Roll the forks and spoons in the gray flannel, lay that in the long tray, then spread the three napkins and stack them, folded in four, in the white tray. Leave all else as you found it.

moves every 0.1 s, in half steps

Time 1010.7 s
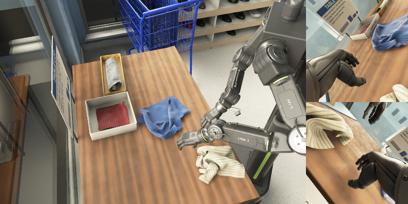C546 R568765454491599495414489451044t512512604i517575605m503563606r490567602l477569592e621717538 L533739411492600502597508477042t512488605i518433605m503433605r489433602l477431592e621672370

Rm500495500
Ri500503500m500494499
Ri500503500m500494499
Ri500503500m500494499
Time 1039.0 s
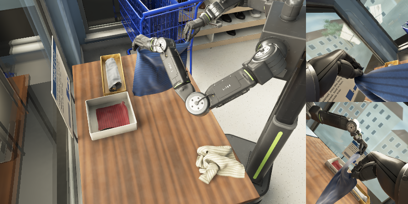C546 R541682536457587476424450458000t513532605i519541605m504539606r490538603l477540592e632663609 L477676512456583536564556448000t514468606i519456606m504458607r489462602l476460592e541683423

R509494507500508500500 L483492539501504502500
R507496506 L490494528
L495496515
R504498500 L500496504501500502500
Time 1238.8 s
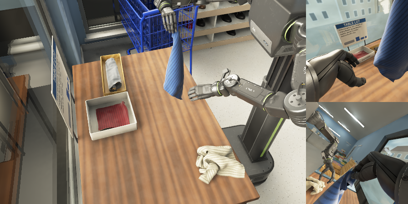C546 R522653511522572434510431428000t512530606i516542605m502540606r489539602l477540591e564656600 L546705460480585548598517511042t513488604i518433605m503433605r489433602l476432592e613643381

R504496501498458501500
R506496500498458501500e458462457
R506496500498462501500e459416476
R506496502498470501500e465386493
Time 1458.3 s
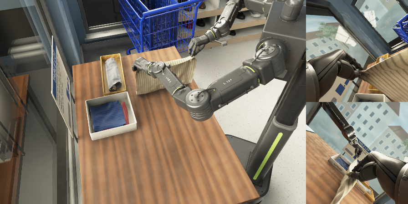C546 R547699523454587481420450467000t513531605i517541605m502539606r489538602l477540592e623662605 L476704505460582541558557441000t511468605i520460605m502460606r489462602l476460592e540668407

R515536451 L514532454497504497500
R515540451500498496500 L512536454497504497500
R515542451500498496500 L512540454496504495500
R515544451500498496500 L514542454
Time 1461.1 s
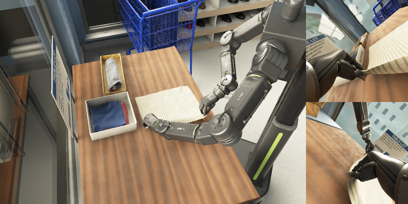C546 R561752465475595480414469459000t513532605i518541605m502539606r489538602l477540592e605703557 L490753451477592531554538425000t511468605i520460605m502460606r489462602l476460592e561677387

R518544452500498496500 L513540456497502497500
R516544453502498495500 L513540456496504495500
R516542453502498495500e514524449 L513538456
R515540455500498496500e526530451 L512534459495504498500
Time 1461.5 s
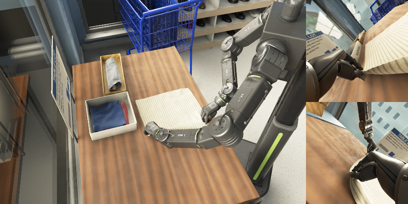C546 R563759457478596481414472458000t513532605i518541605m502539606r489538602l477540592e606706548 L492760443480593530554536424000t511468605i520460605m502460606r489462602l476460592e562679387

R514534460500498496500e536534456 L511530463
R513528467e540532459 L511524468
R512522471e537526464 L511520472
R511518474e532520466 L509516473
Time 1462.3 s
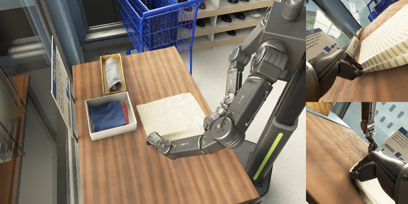C546 R566766447480596481414474457000t513531605i518541605m502539605r489538602l477540592e616714537 L494767434480594528553534423000t511468604i520460605m502460606r489462602l476460592e564682387

R506506498e516508492 L502502495
hold
R504504500
hold
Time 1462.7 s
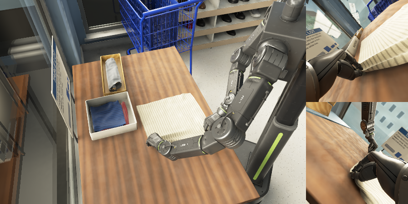C546 R566767446480596481414474457000t513531605i518541605m502539605r489538602l477540592e618715535 L494767433480594528553534423000t511468605i520460605m502460606r489462602l476460592e564683387

hold
R503500503497500499500 L501494502499500498500
R502494506497500497500e509504505 L500488504
R500484511494500496500e517508510 L498480507497500497500
R499474513493500494500e523510515 L497470510494500496500
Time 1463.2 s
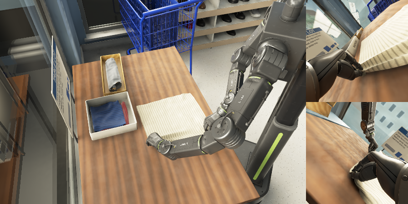C546 R566766446481596480413474457000t513531605i518541605m502540606r489538602l477540592e619716536 L494766433481594528554533422000t511468604i520460605m502460606r489462602l476460592e564681386

R498462518491500495500e523508519 L497458514491500495500
R497456520491498495500e514504525 L496450517491500495500
R496452523489498494500e502498532 L496446517491500495500
R496452523489500494500e492494533 L496446517491500493500
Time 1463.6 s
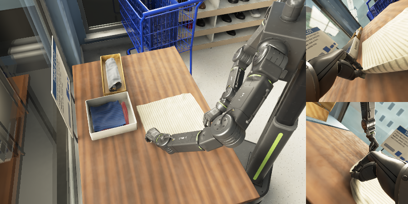C546 R566760448484596475413475458000t513532605i518541605m502540606r489538602l477540592e622716540 L494760435484596524554529421000t511468604i520460605m502460606r489462602l476460592e562674384

R496452523489500494500 L496448517491500493500
R496454523489500494500 L495450519491500493500
R496458527489500494500 L494454522491500495500
R495460530489500494500 L493458526491500495500
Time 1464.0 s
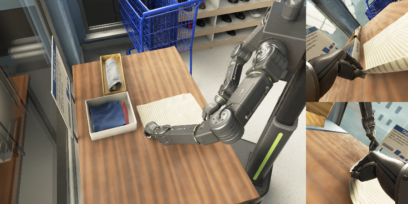C546 R565751452488594468412475460000t513531605i518541605m502540606r489538602l477540592e620715546 L493752438488598518556521420000t511468604i520460605m502460606r489462602l476460592e559666383

R492466535491500493500 L492462529491500495500
R491468538491498493500 L493464531491500495500
R492470540491498493500 L491464532491500495500
R492470540490498495500 L491464532491500495500
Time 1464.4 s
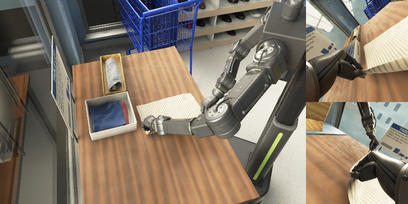C546 R563746458492593463411476460000t513531605i518541605m502540606r489538602l477540592e619713553 L492747442491599513556516419000t511468604i520460605m502460606r489462602l476460592e555660385

R492470540490500495500 L491466532491500495500
R490474540491500495500 L492468533491500495500
R492478540491500495500 L492474533491500495500
R490482540491500495500 L492478533491500495500e474476526
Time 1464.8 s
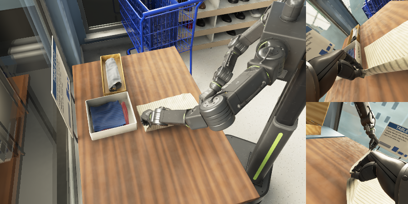C546 R561742464494591458411477461000t513531605i518541605m502540606r489538602l477540592e618710560 L490742447494599508557510418000t511468604i520460605m502460606r489462602l476460592e550654388

R490486540491500495500 L492482533491500495500e474480527
R490490540491500495500 L492484533491500495500e470478533
R491492542491500495500 L492486535494500496500
R491492542491500495500 L492488535494500496500
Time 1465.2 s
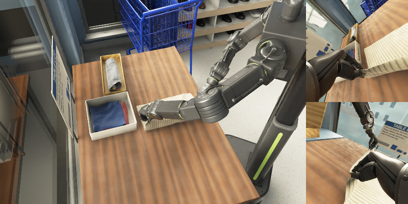C546 R559740471497589454410477463000t513531605i518541605m502540606r489538602l477540592e618707567 L489740452498600504557505418000t511468604i520460605m502460606r489462602l476460592e545650393

R491492542493500494500 L492488535494500496500
R491494542493498494500 L492490533492500497500
R491498542491498495500 L492494533492500497500
R491502542491500495500 L492498533492500497500
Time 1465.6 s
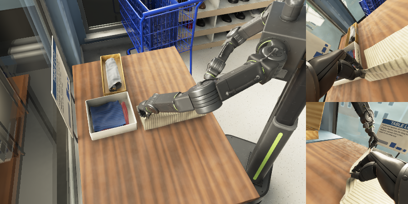C546 R557739478500587450410479463000t513531605i518541605m502540606r489538602l477540592e618703573 L487739458500600500557500418000t511467604i520460605m502460606r489462602l476460592e541647400

R491504542491500495500 L492500535492500497500
R491506542491500495500 L494504535491500495500
R491506542491500495500 L494504533
R490508540491500495500 L494506533494500496500
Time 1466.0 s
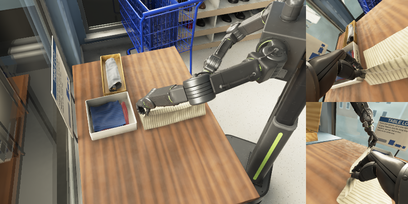C546 R555740485503584446409479464000t512532605i518541605m502540606r489538602l477540592e618700578 L486740463503600496557495418000t511467604i520460605m502460606r489462602l476460592e537645407

R490510540493500494500 L492506533494500496500
R492512540493498494500 L492510533491500495500
R493516542491498495500e481460529 L494514533491500495500
R493520542491500495500e478456526 L494518533491500495500
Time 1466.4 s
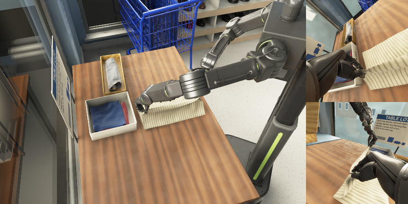C546 R554742491506581442409481464000t512532605i518541605m502540606r489538602l477540592e617695583 L484742468506599492557490418000t511467604i520460605m502460606r489462602l476460592e534646414

R490524540491500495500e472454522 L494522533492500497500
R492526540491500495500 L493524531491500495500
R491528538491500493500 L495528530491500495500
R491528538491500493500 L493526531491500495500
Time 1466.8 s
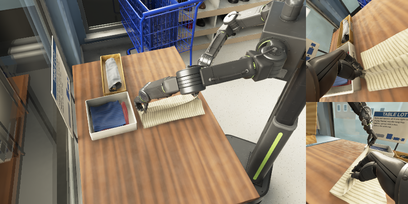C546 R552746497508578437408481465000t512532605i518541605m502540606r489538602l477540592e612687586 L483746473509599487556484419000t511467604i520460605m502460606r489462602l476460592e532650422

R491530538491500493500 L493528531492500497500
R491532538491500495500 L494530528491500495500
R492534533491498495500 L495532526491500495500
R494536528491498493500 L497532520491500495500
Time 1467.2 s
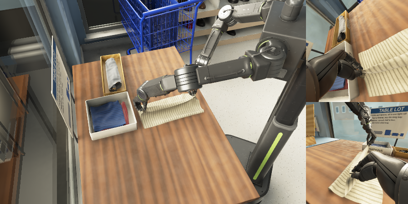C546 R550751503510574433407483466000t512532605i518541605m502540606r489538602l477540592e603678585 L481751478513598482556478420000t511467604i520460605m502460606r489462602l476460592e531655430

R497536525491498493500 L498534518491500495500
R498538522491498493500e478504472 L498536516491500495500
R499540520491498493500e490520474 L498538516491500495500
R498540518491500493500e497530475 L498538516491500495500
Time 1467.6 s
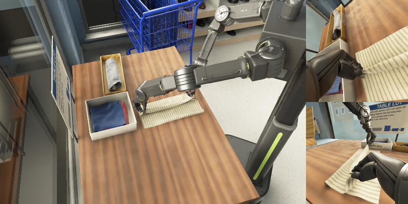C546 R549758507514569429407484466000t512532605i518541605m502540606r489538602l477540592e598677581 L481758481516596477555472421000t511467604i520459605m502460606r489462602l476460592e531662437

R500540515491500493500e498532473 L497534514490502495500
R501534513491500495500e499530475 L498530512492500497500
R502526510494500496500e501526480 L499522509495500498500
R502518506497500497500e504520488 L502514506497500497500i496511495
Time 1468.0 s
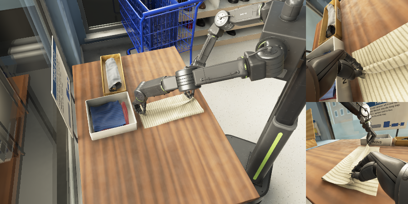C546 R548763509516565426407485467000t512532605i518541605m502540606r489538602l477540592e598681577 L480763483519594473554467422000t511467604i520459605m502460606r489462602l476460592e533669444

R503510503 L503506503497500499500
hold
Li494509496
L504498499
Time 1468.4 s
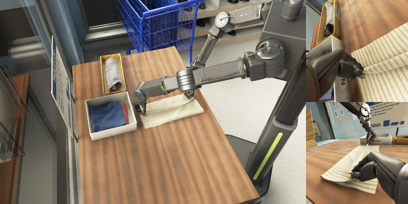C546 R548765510517564425407486467000t512532605i518541605m502540606r489538602l479540591e598683576 L480764483520594472554466423000t512467604i521459605m502460606r489462602l476460592e534671446

Li496511495
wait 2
L503498501
R504502500 L501498502
R503502503e506510500 L500498504
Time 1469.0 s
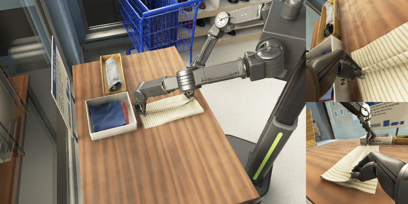C546 R548765510517564425407486467000t512532605i518541605m502540606r489538602l479539591e598683576 L480765483520594472554466423000t509468604i515458605m502460606r489462602l476460592e534671446

R502504506e506512500 L500498506
Re509512501 L500500511
R503506507 L500500511
R503506507 L500502511
